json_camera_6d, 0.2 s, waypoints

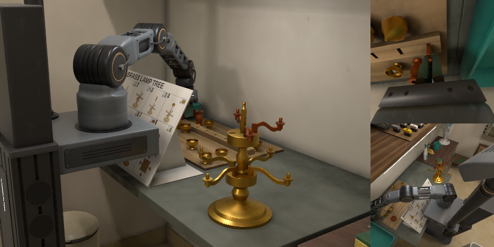R 10 -41 1875, 9 94 34, -55 -24 80, 6. Base. Camera 533, 1 -96 -28
{"arm": {"position": [0.010, -0.041, 1.875], "rotation": [-0.832, 0.255, -0.492, -0.547, -0.235, 0.803], "gripper": 0.006}, "base": [0.000, 0.000, 0.000]}

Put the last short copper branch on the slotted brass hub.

{"arm": {"position": [0.010, -0.062, 1.868], "rotation": [-0.837, 0.253, -0.485, -0.540, -0.236, 0.808], "gripper": 0.000}, "base": [0.000, 0.000, 0.000]}
